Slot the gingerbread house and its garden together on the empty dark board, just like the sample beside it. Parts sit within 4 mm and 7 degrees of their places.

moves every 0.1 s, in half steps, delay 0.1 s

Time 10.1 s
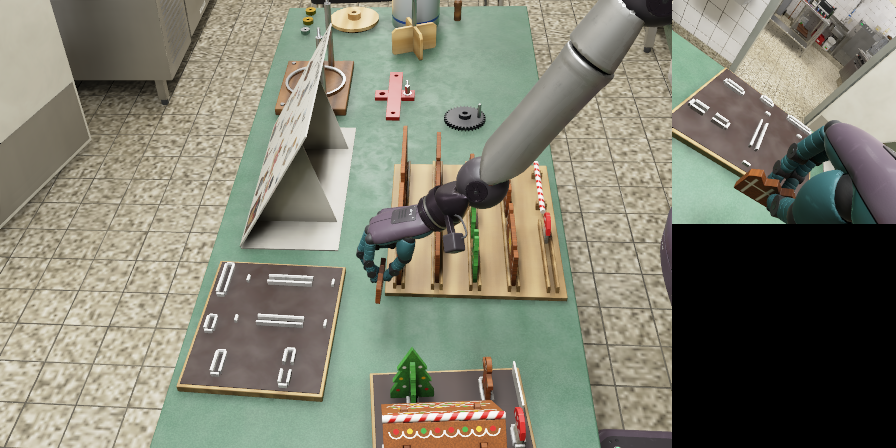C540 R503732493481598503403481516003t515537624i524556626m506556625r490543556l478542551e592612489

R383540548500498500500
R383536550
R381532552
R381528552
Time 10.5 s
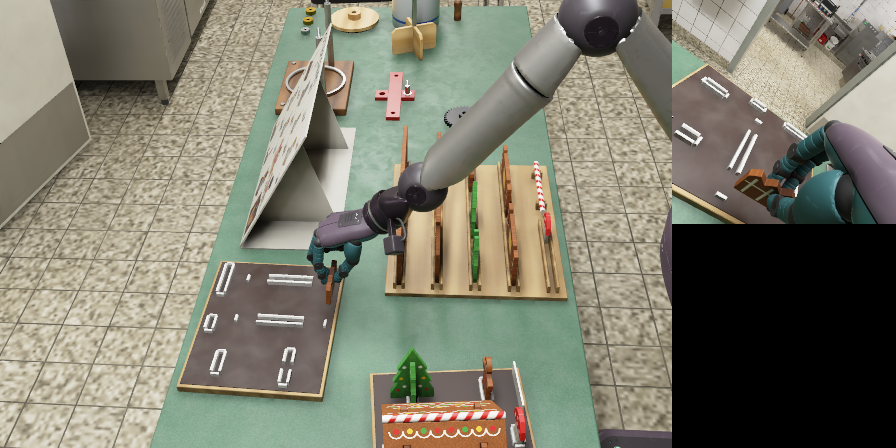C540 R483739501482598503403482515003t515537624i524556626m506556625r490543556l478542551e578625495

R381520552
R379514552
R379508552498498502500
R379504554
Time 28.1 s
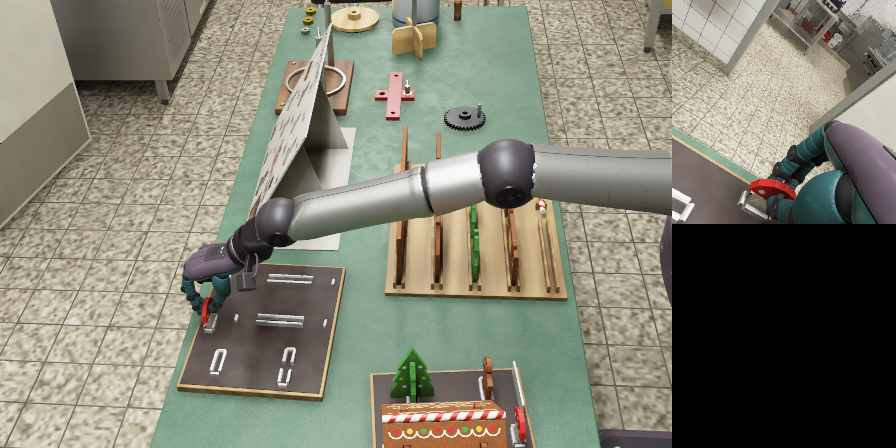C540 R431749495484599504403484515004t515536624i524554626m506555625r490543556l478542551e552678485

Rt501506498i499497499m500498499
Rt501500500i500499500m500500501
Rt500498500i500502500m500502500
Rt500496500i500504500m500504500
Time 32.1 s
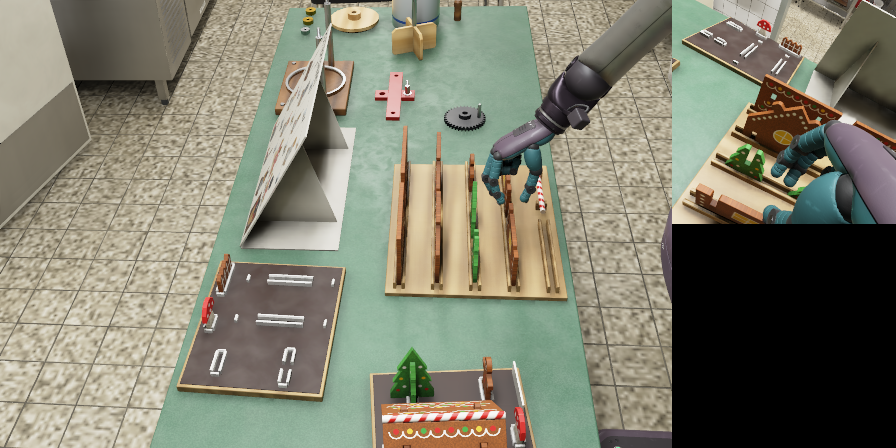C540 R565730534498597475400500510025t515527624i524567626m506566625r490540566l479539560e627605511

R508558499
hold
R502510498
R502500498
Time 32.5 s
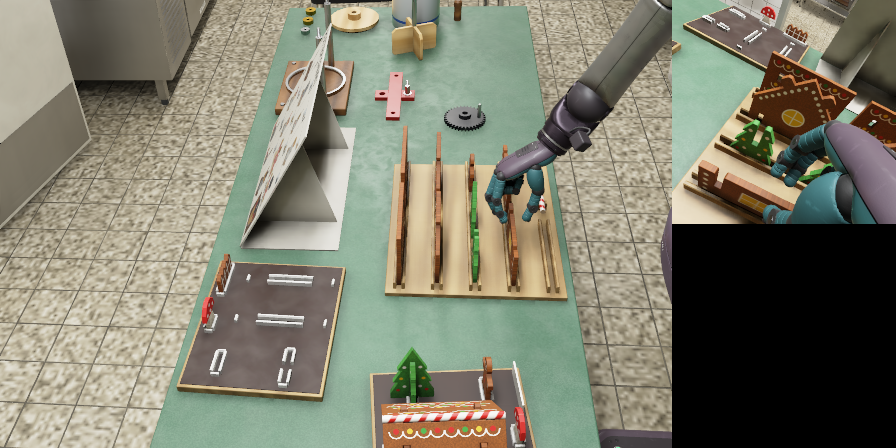C540 R567739534497597474400500509025t515527624i524567626m506566625r490540566l479539560e624611523

hold
hold
R500510496t500505500i500493499m500496500
R499522492
R499536488t500505500i500494500m500495500
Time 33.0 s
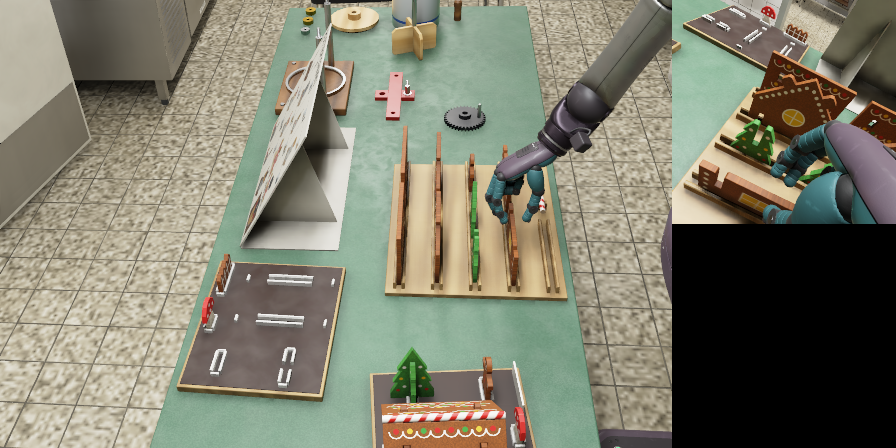C540 R567739534497597475400500510023t515528624i524566626m506566625r490540566l479539560e624611524

R501540488t500504500i500496500m500495500
R501534490t500504500i500496500m500495500
R501526492t500504500i500495500m500495500
Rt500504500i500495500m500495500
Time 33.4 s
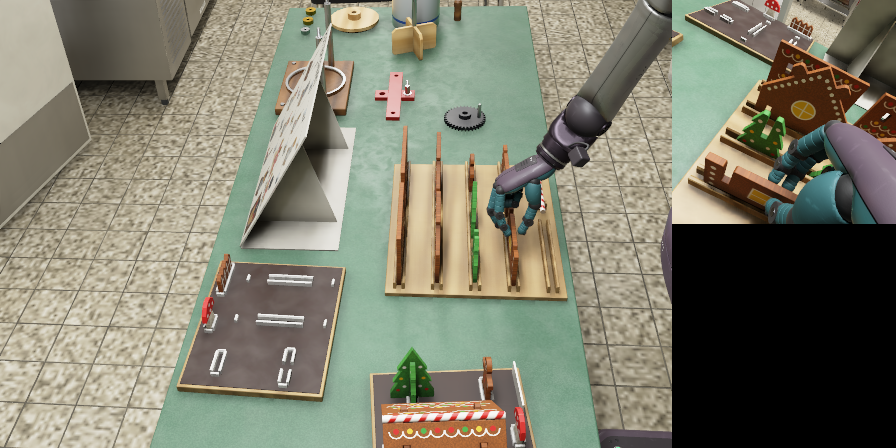C540 R567746532498597474400500510010t515534624i524558625m506559625r490540566l479539560e623615530

Rt500505500i500495500m500495500
Rt500502500i499499500m501500500
Rt501507497i499497498m500498498r500500499l500500499
Rt501513495i498495497m500496497r500500497l500500497
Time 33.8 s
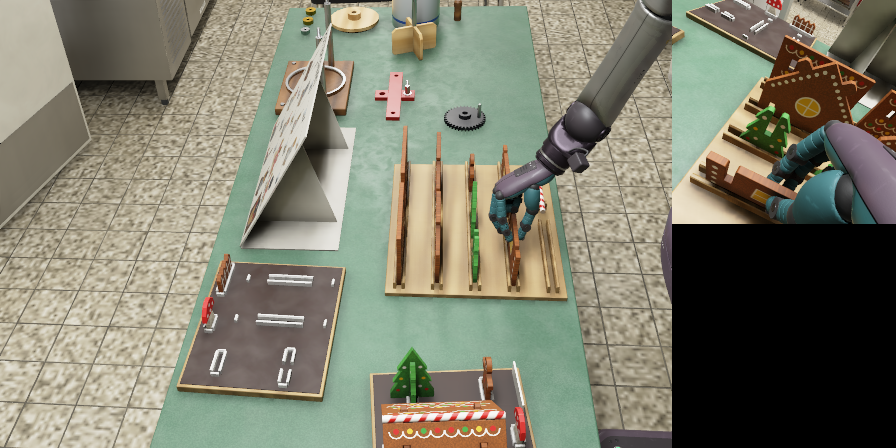C540 R567748532497597474400500510005t515535625i524555626m506556626r490540566l479539560e623616532

Rt502515494i498493497m499494496l501500497
Rm499494497r500500497
Rt502513496r500500497l501501497
R502492500
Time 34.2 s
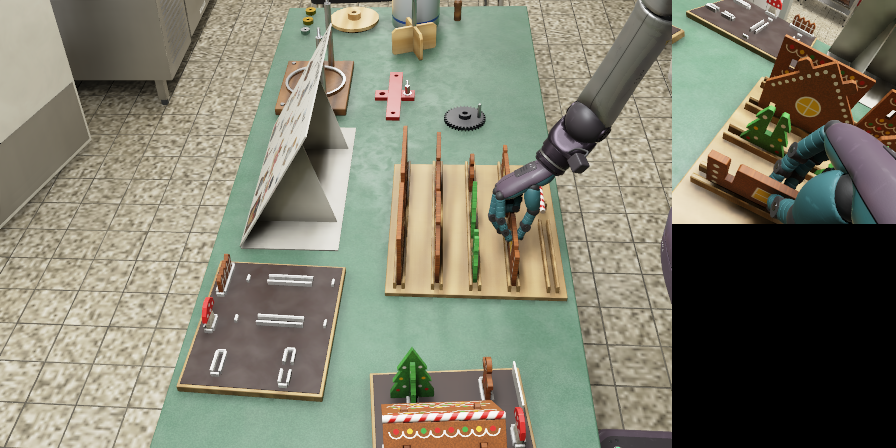C540 R567748532498597474400500510003t515537624i523556625m506556625r490540563l479539557e623616532

R502482500r500500497l500500498
R502464500r500500497l500500498
R502452498
R500460498
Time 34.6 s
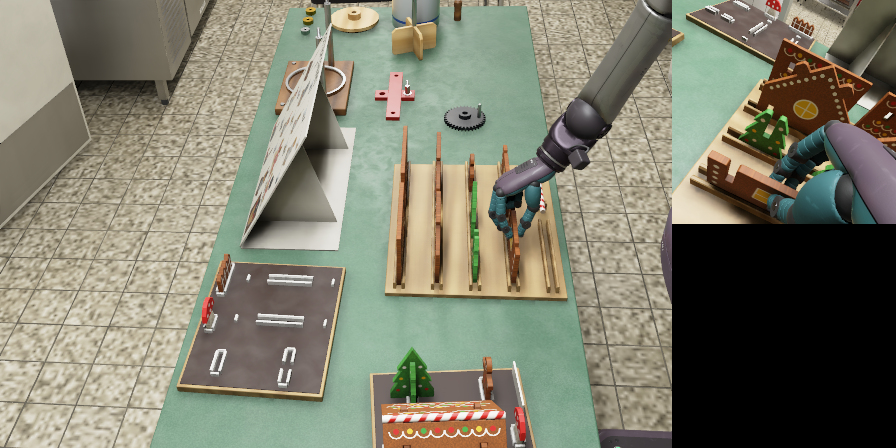C540 R567745532498597474400500510003t515537624i523556625m506556625r490540559l479539554e624615529

Rt501513495i499492497r500501498l500501498
hold
hold
R502498500r499501499l500501499
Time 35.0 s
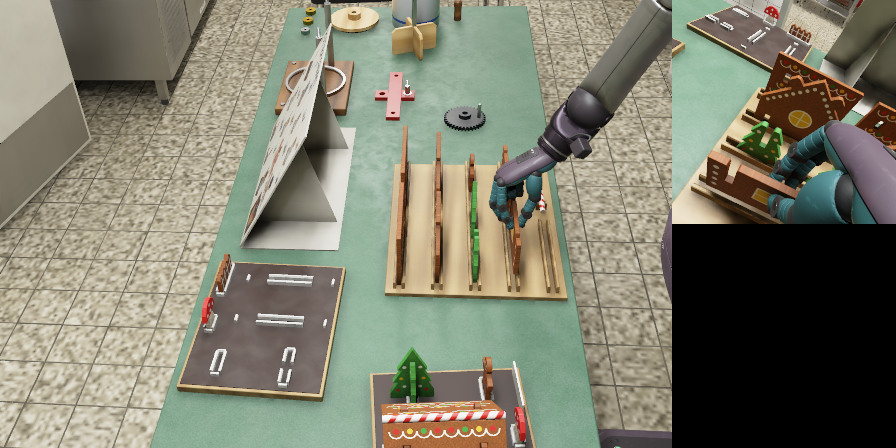C540 R567740532498597475400500510003t515537624i524555625m506556625r491541557l479540551e624611524

hold
R502486500
R502464500r500502499
R500432498
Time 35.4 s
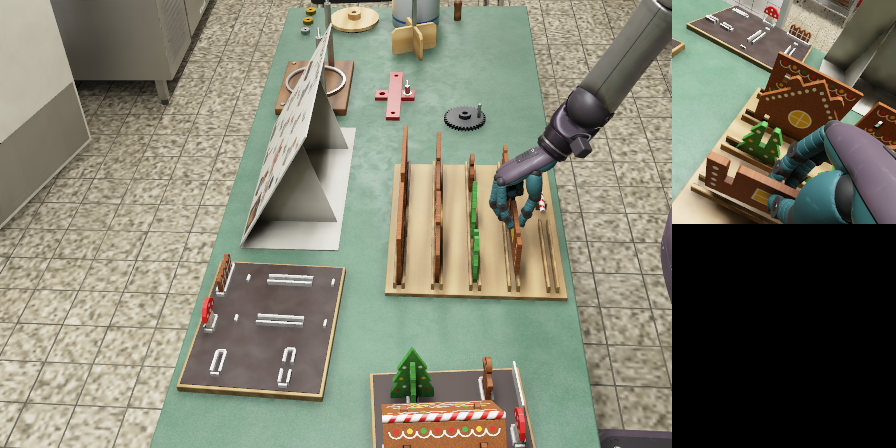C540 R567740532498597474400500510003t515537624i524555625m506556625r490542556l478541551e625611523

R496400496500502500500
R479390481500510498500
R453402461500524498500
R430436441500536498500
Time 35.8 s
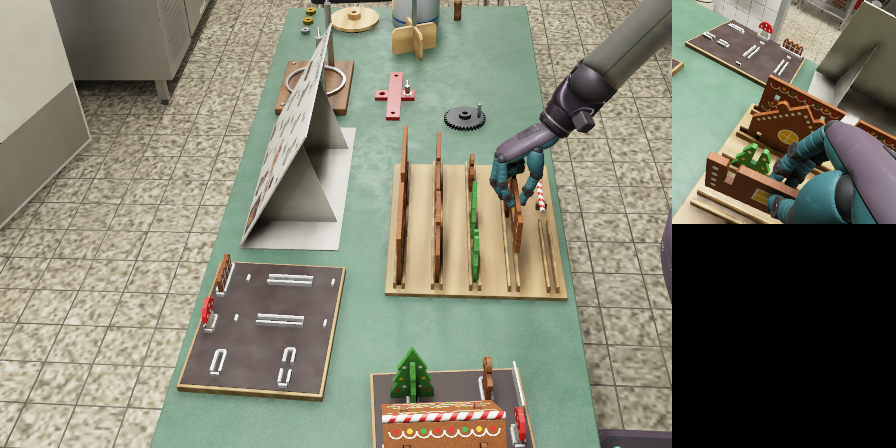C540 R565725531497597475401500511003t514537624i524555625m506556625r490543555l478541550e628604508

R415472428500544498500
R409500424498546498500
R405514424498548498500
R413516430498544498500
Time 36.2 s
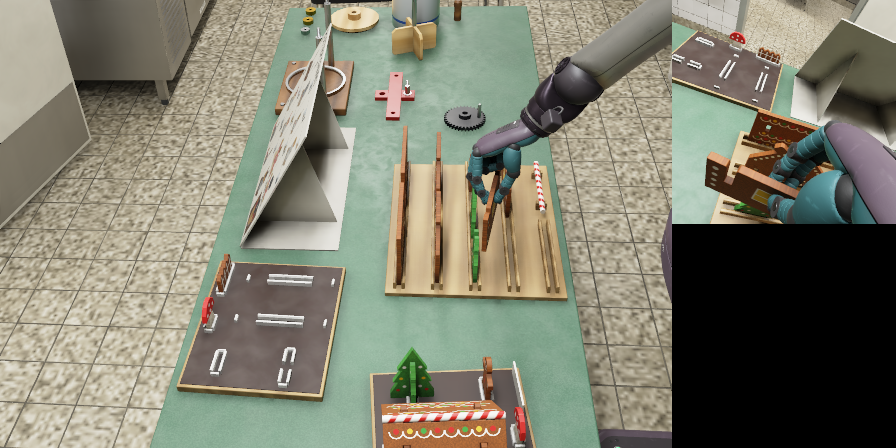C540 R551718520493597476406502534003t514537624i524555625m506556625r490543555l478541550e629600496

R428514443500538498500e449506485
R441510454502530498500e448506471
R443508462502528500500
R433512460500532498500
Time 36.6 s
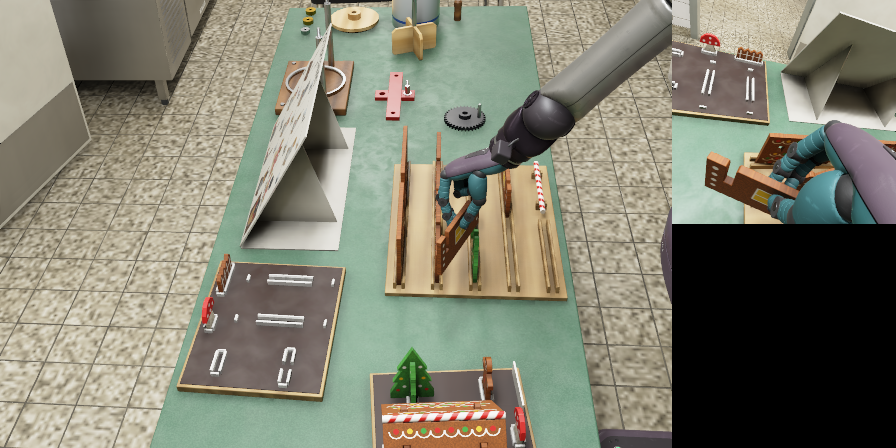C540 R537721510489597477417503556003t514537624i524555625m506556625r490543555l478541550e621602495

R419514459500540500500
R407518462500544500500
R402520469500546500500
R400522481500548500500
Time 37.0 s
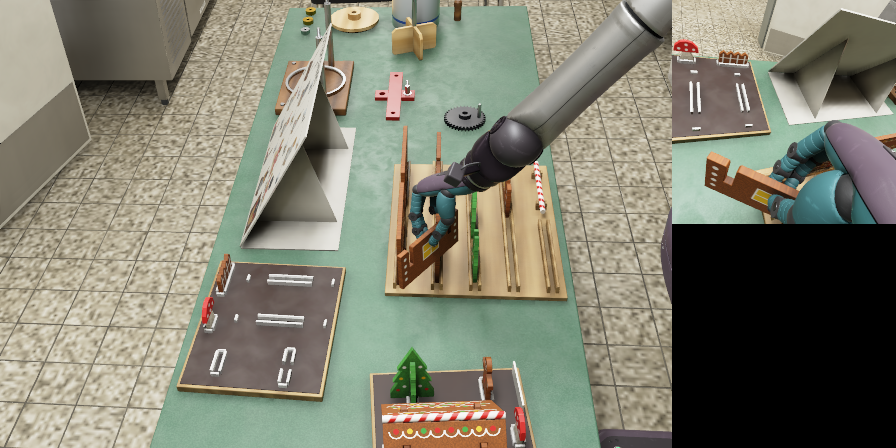C540 R523724503485597480431504573003t514537624i524555625m506556625r490543555l478541550e609605494

R401522493500548500500
R400522505502548502500
R399524517502548502500
R396526531502548502500
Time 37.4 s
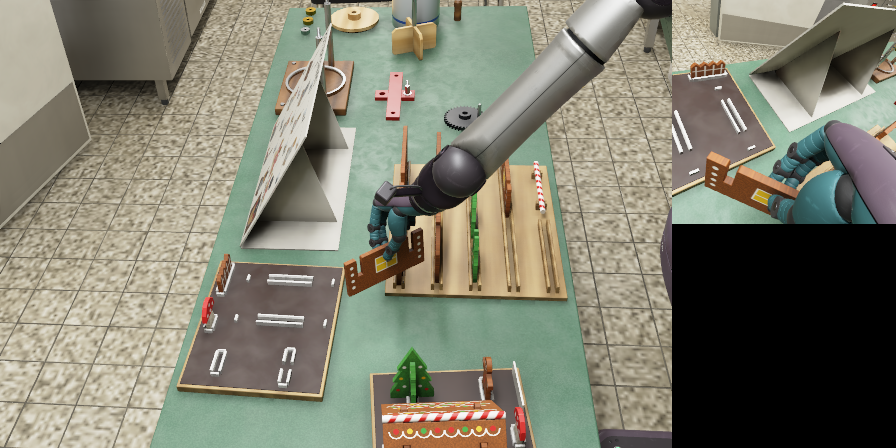C540 R505728501480597486455504589003t514537624i524555625m506556625r490543555l478541550e592614494

R397526543502546502500
R395526551502546504500
R395526555502546504500
R395526555502548506500
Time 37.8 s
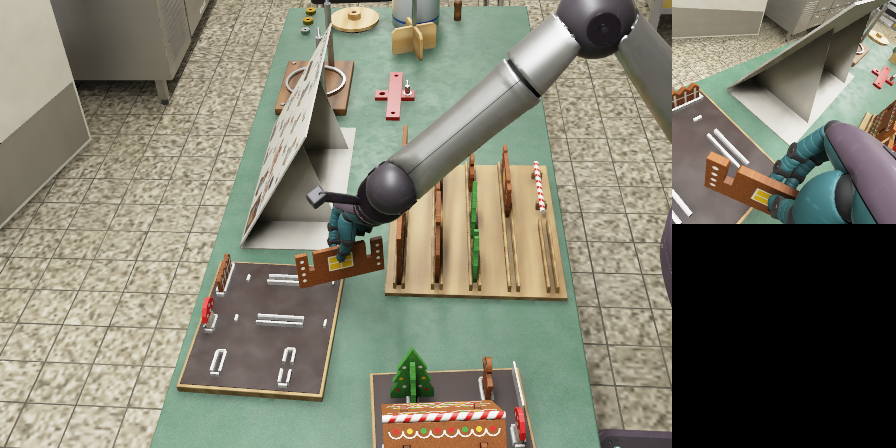C540 R487733508476597493482503598003t514537624i524555625m506556625r490543555l478541550e575628495

R399526555502546504500
R421528543502536504500
R446532532502524504500
R473522518
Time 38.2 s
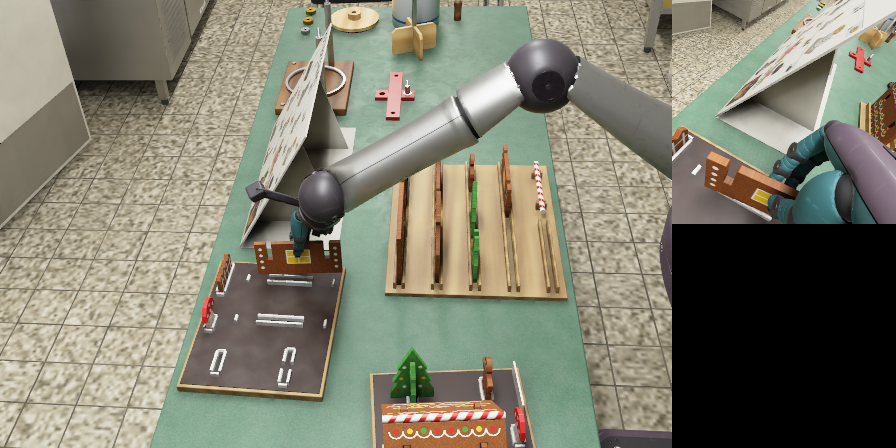C540 R469738518474597501509501600003t514537624i524555625m506556625r490543555l478541550e562648495

R491512509500506502500
R498500502
hold
hold
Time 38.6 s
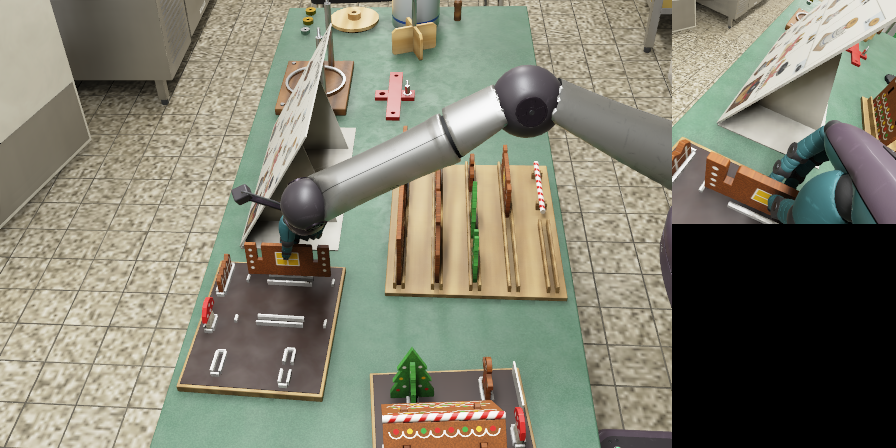C540 R465741520473596503515501599003t514537624i524555625m506556625r490543555l478541550e558655494

R502502500502500500500
R502504500504502500500
R502508500
R502512500
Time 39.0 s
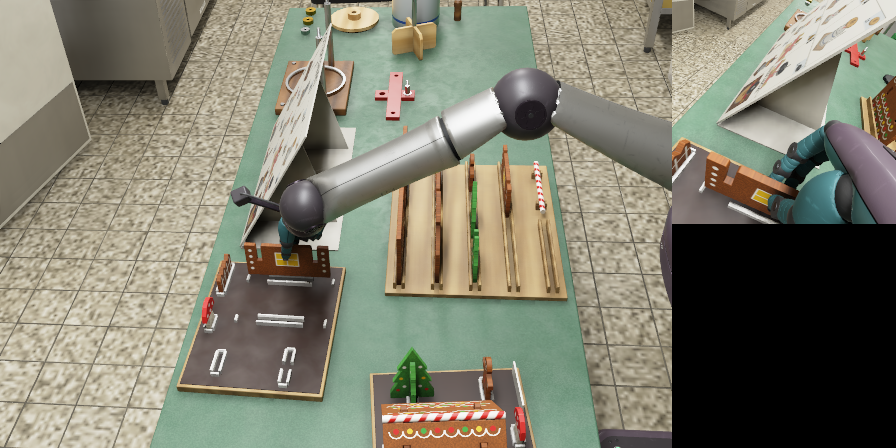C540 R465742520474596505515500599003t514537624i524555625m506556625r490543555l478541550e558655494

R502514500
R502514500
R502514500
R504514502
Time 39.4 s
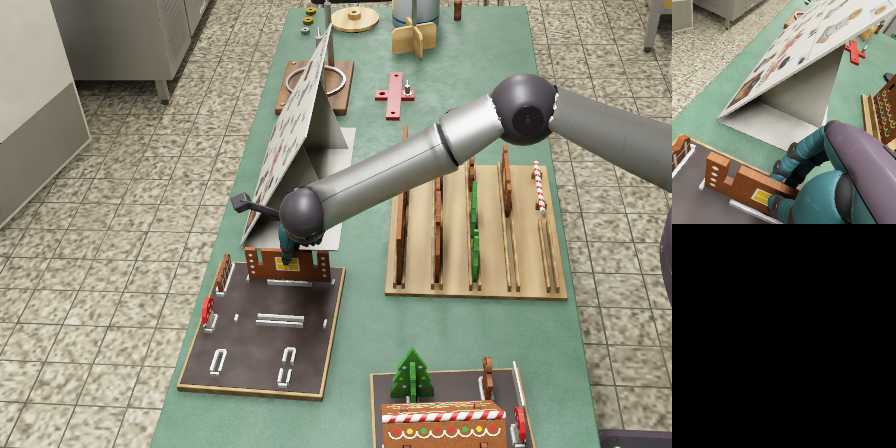C540 R465744520474596505516499599003t514537624i524555625m506556625r490543555l478541550e557657493

R504510502
hold
hold
hold
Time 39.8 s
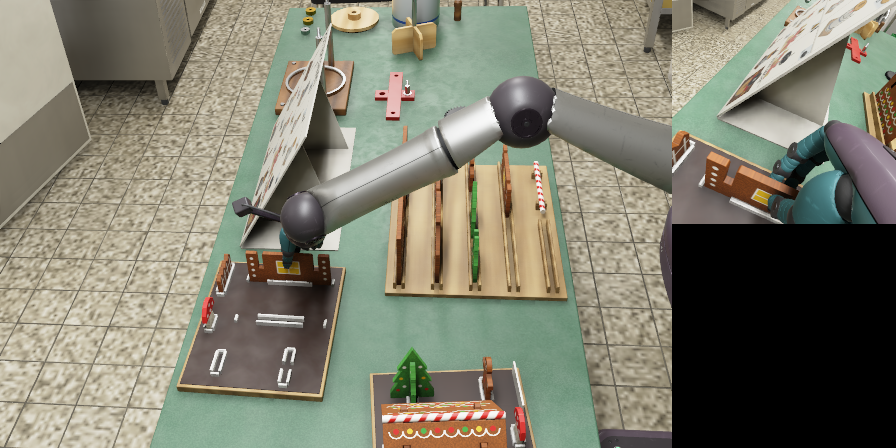C540 R465746520474596505516499599003t514537624i524555625m506556625r490543555l478541550e557658493

Rt502510497i499494498m500495498
Rt501503499i500498499m500498499
Rt500499500i500501500m500501500
Rt500497500i500503500m500503500
Rt500496500i500505500m500505500
Rt500490500i500511500m500510500r500498504l501498502
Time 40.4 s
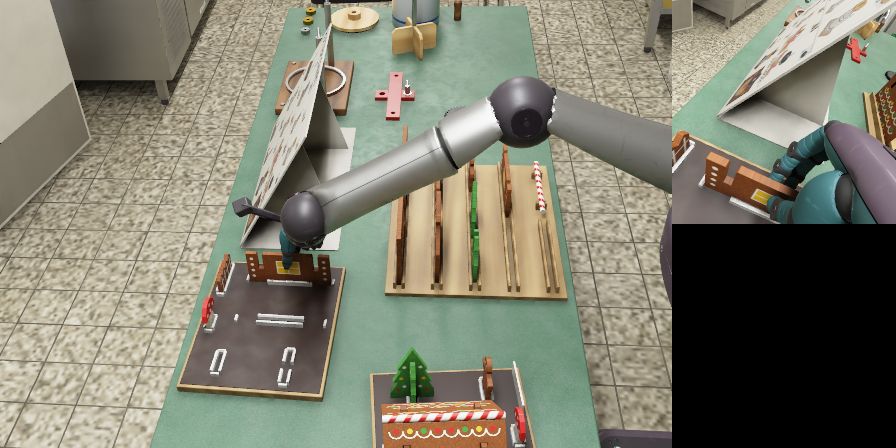C540 R465746520474596505516499599007t515535624i524557625m506557625r490543555l478541550e557658493

Rt500493500i500509500m500508500l500498505
Rr500498507l500499504
Rr500500504l500499506
Rr500500502
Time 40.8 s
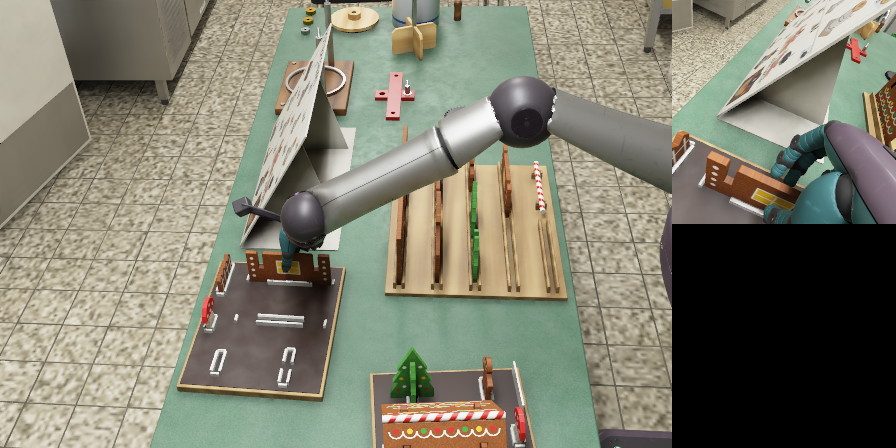C540 R465746520474596505516499599024t514527624i524567625m506567625r490541560l478540554e557658493

R502496500r500500502l501500504
R508476499r500500502e506482494
R518452499r500500502
R540422501502492498500r500500502
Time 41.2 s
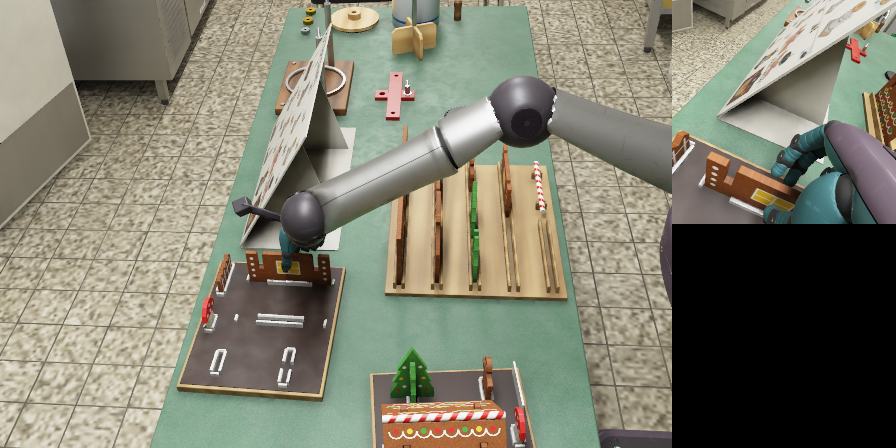C540 R465745520474596505516499599025t515527624i524567625m506567625r490541564l479539559e557657493

R563408506504486496500
R589414512508474493500r500499501
R607434515509464491500
R617450518511458489500
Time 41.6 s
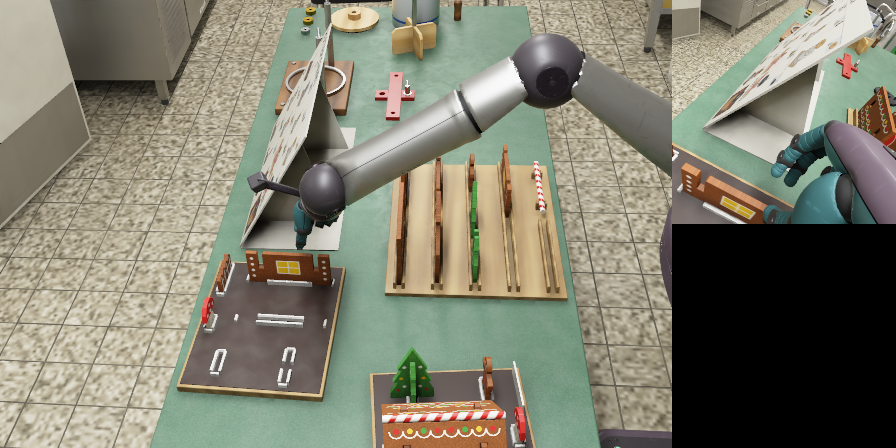C540 R474731520475597505508497600025t515527624i524567625m506567625r490541566l479539560e566640494

R620458520513456487500
R620460520513456487500
R620462520513456487500e600416495
R620464522511454487500e604424493
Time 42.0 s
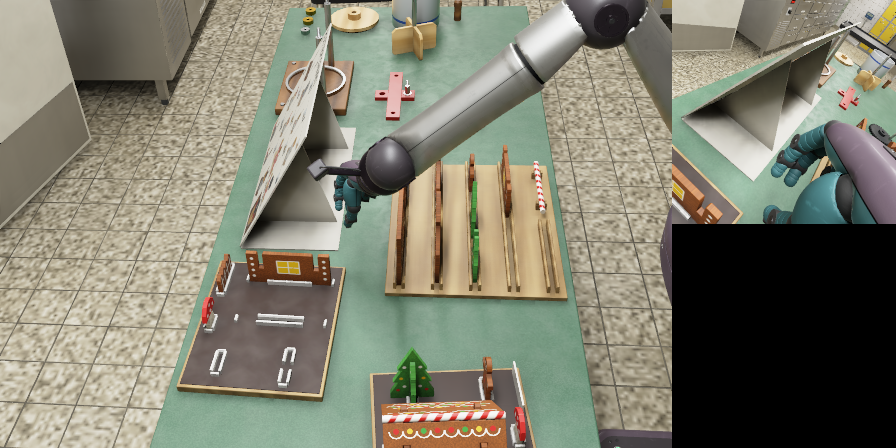C540 R495723523480598507482490598025t515527624i524567625m506567625r490540566l479539560e582621496

R620466526509454487500
R617468534507454489500
R615472542505454490500
R612478551503454492500
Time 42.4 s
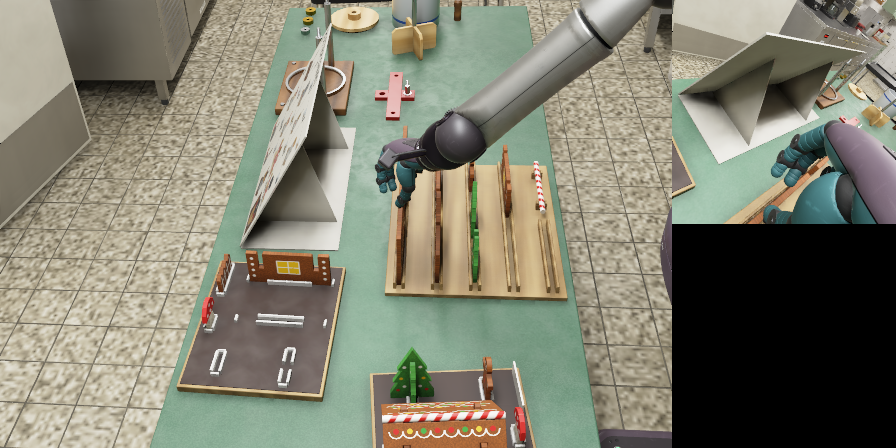C540 R515717528485598508455486588025t515527624i524567625m506567625r490540566l479539560e601608495

R608484555502456494500
R590492552498462496500
R569496547496470496500
R555500542496474496500
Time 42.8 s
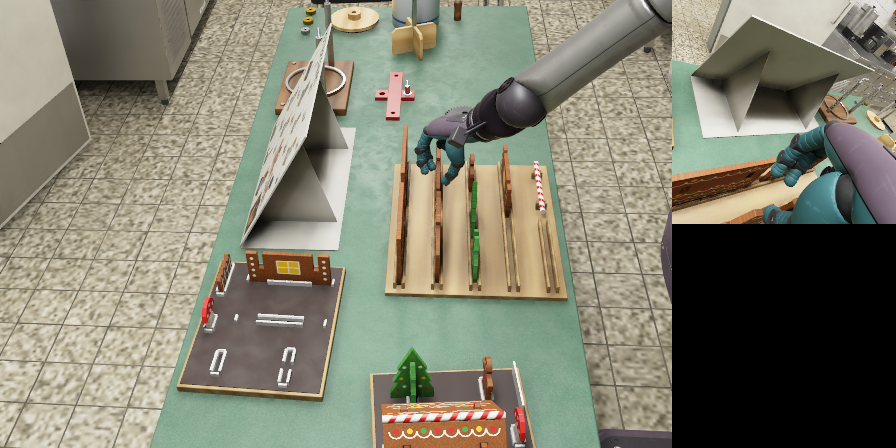C540 R534714536487599506433487573025t515527624i524567625m506567625r490540566l479539560e617602494

R549500541496476498500e536498526
R547504539496478498500e541502545
R543504539494480498500
R537504540494482498500
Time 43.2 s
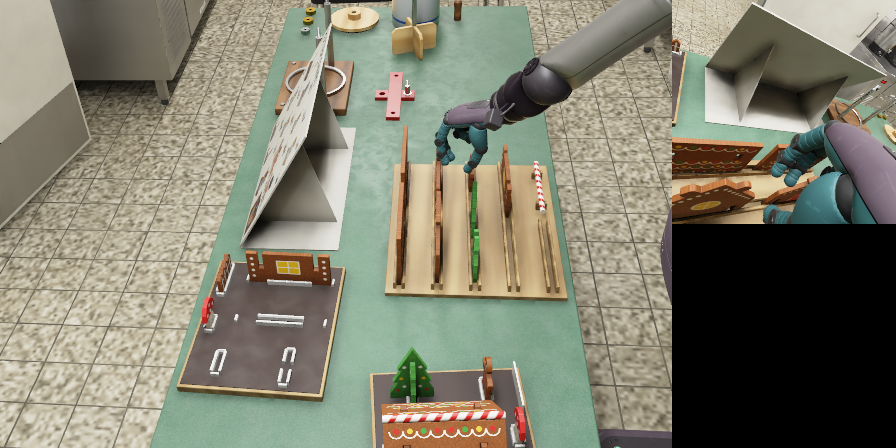C540 R543714543488599501422490562025t515527624i524567625m506567625r490540566l479539560e624601497

R535504542494482500500e531506546
R537504544494482500500e525508540
R544510563490474501500e522514557
R558518588484466501500
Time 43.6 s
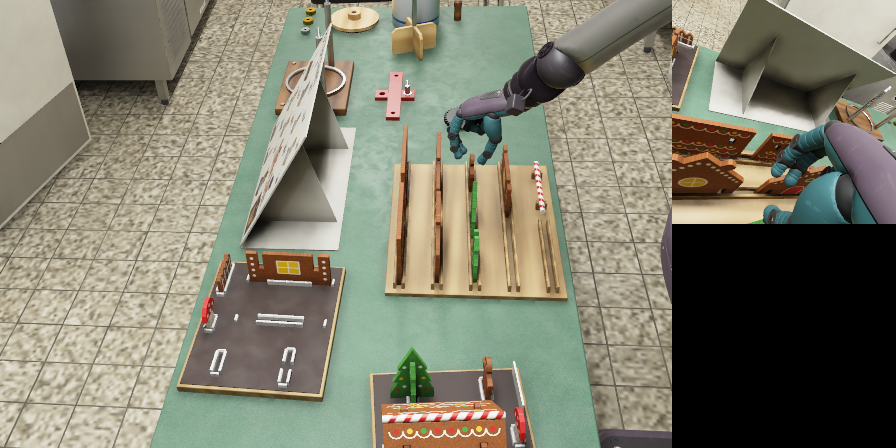C540 R549715550489599496416492553025t515527624i524567625m506567625r490540566l479539560e630602506

R567526608480460499500
R572530615478460499500
R570536612478460499500
R567546604480462499500
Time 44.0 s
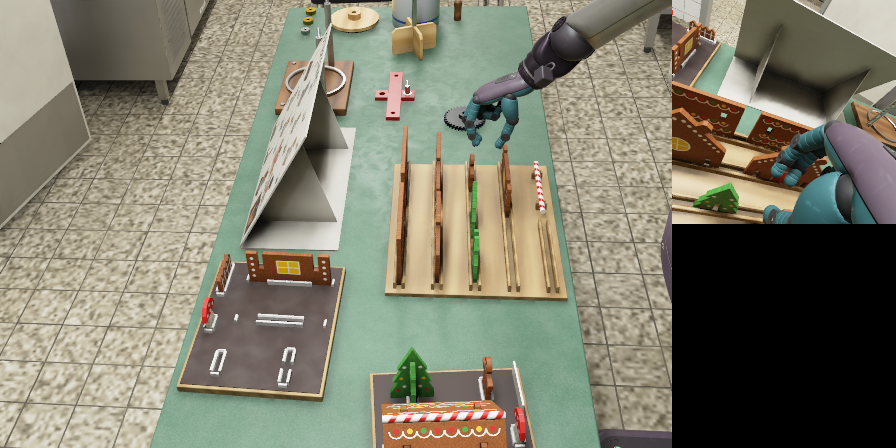C540 R559719566491598484406497534025t515527624i524567625m506567625r490540566l479539560e633608521

R556564582482468499500
R542580557486474499500
R526582528492484501500
R513570509496492500500
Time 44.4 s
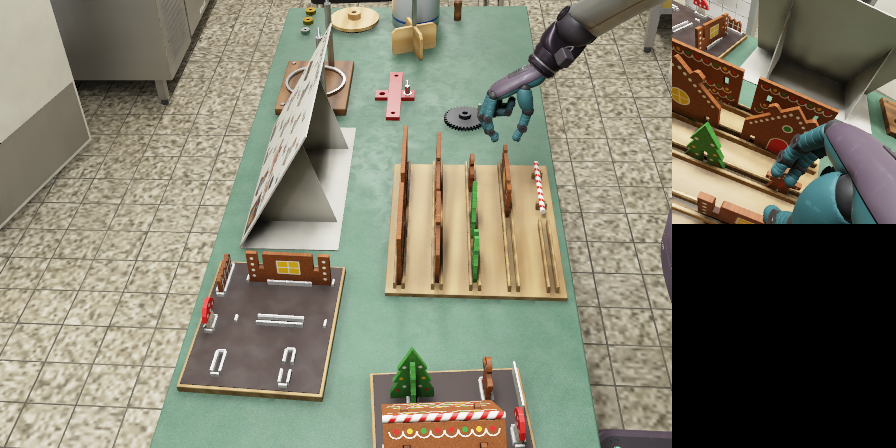C540 R570729581496596471401500514025t515527624i524567625m506567625r490540566l479539560e633621540

R506544498
R502522496
hold
hold
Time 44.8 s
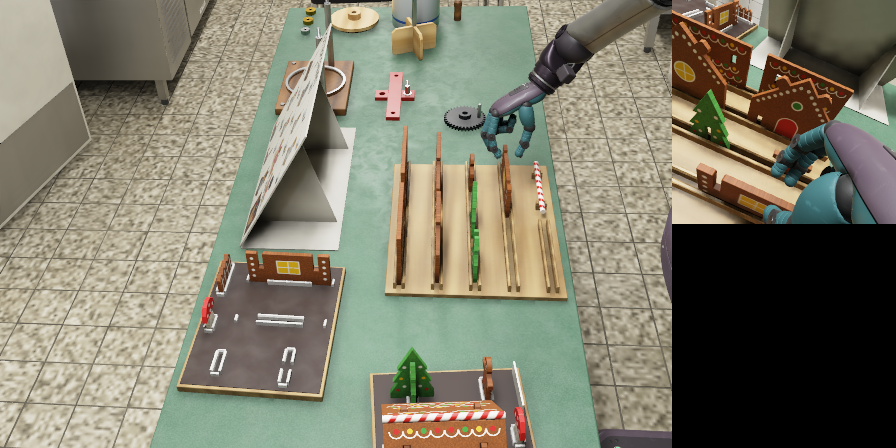C540 R572739583497595469401500510025t515527624i524567625m506567625r490540566l479539560e633628546

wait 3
R500498496
R500498494
hold
hold
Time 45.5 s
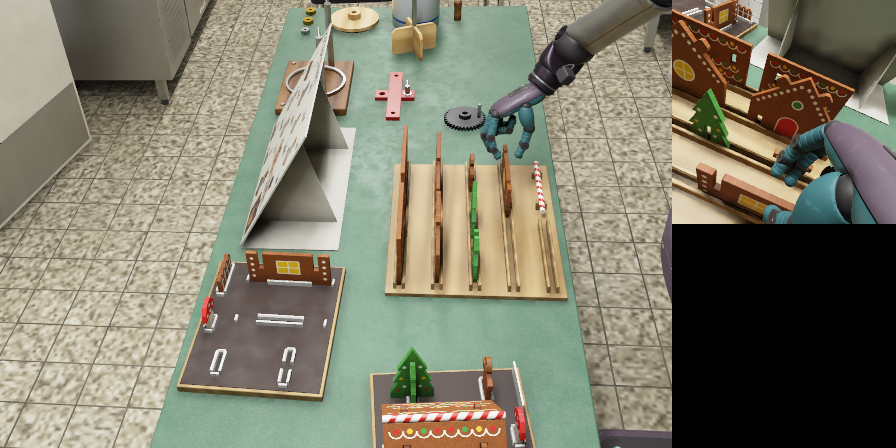C540 R571739582497595469401500511025t515527624i524567625m506567625r490540566l479539560e633628546

hold
R499510492t500503500i500497500m501497500
R499522488502498500500t500504500i500496500m501496500
R499534484i500496500m500496500
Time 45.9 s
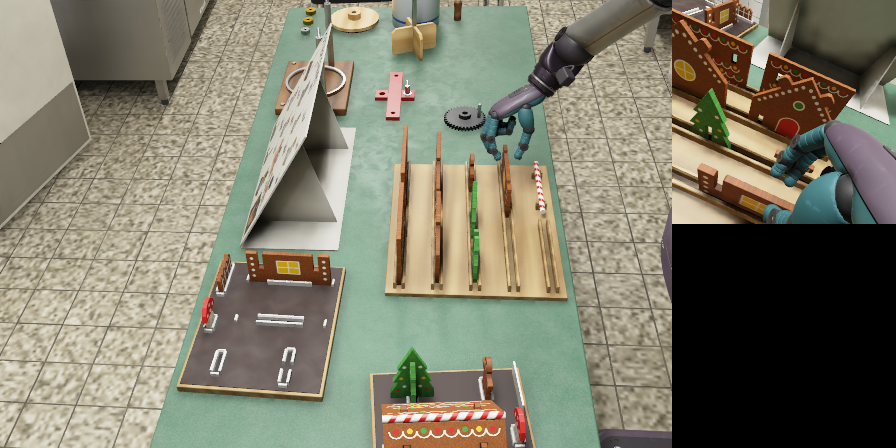C540 R571740582497595469401500511022t515528624i524566625m506565625r490540566l479539560e633628547

R499538484t500504500i500495500m500496500
R501534486i500495500m500496500
R501526490t500503500i500495500m500496500
R501514492t500503500i500495500m500496500
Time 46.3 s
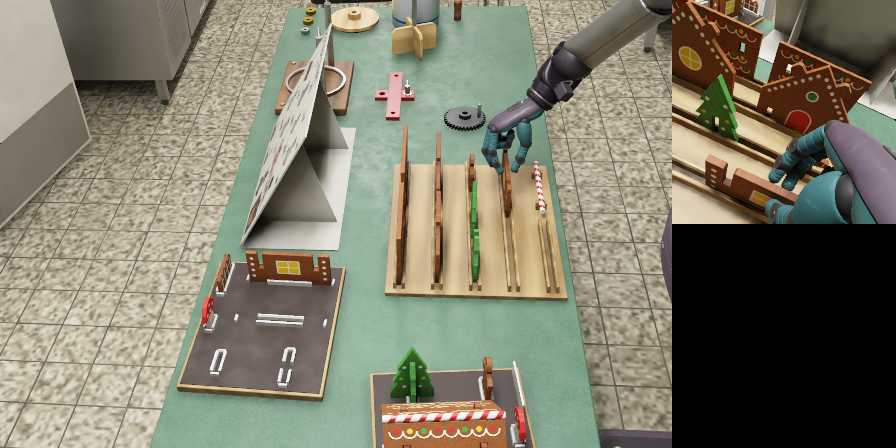C540 R571746580497595470400500510012t515533624i524560625m506560625r490540566l479539560e633631549

Rt500504500i500495500m500496500
Ri500495500m500496500
Rt500499500i500498500m500496500
Ri499500500m500498500
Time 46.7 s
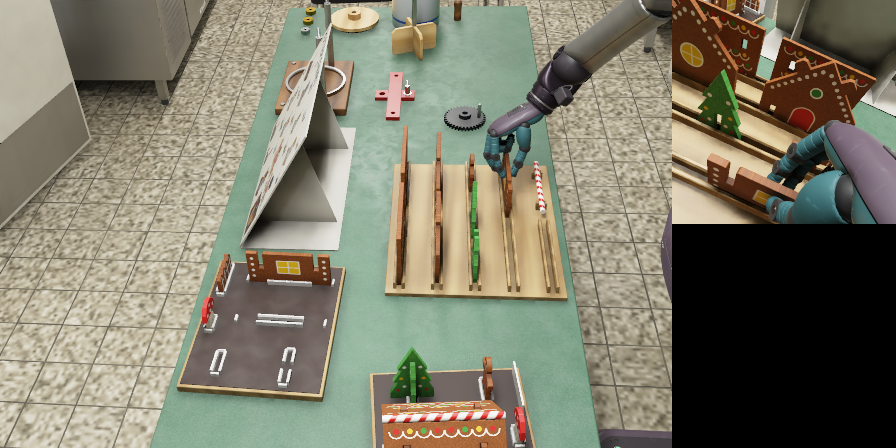C540 R571748579497595470400500510006t515535624i525555626m506556625r490540566l479539560e634632550

Rt501506498i499497499m500499499l500500499
Rt501513496i498494498m499497498r500500497l500500497
Rt502516495i498492497m499495497
R502492498r500500497l501500497
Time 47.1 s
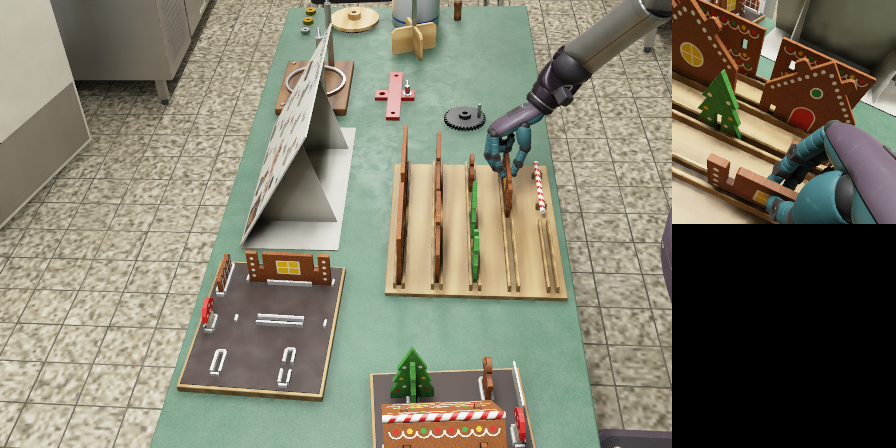C540 R571748579497595470400500510004t515536624i524555626m506555625r490540564l479539558e634632550

R502482498r500500497l501501498
R502464498t501513496r500500497l501501498
R500452498r500500497l500500498
R500460498
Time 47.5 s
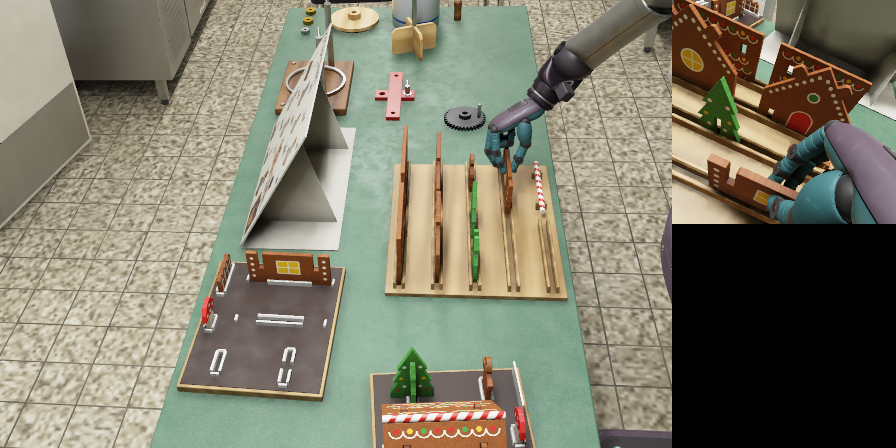C540 R571744579497595470400500510003t515536624i523554626m506555625r490540561l479540555e634630548

Rr500501497l500500498
hold
hold
Rr499501499l500501498
R502494498
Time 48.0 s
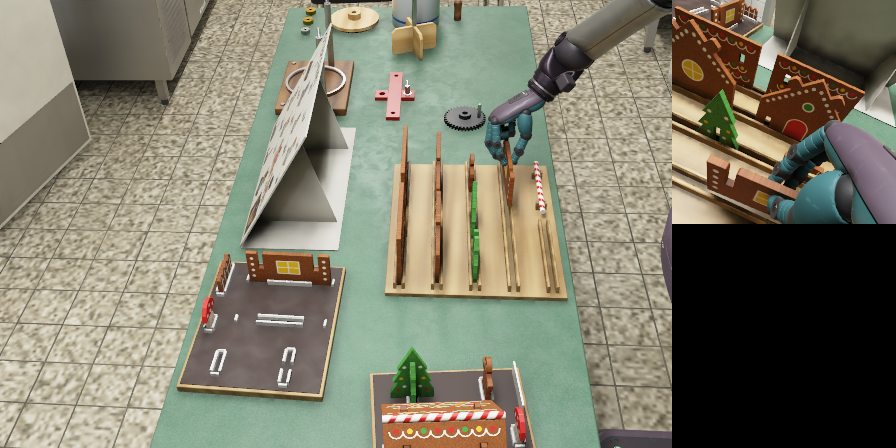C540 R571740579497595470400500510003t514536624i523554626m506555625r491541558l479540553e634627546

R502474498
R500446498r500501499l500501499
R500412496
R495386492500502500500
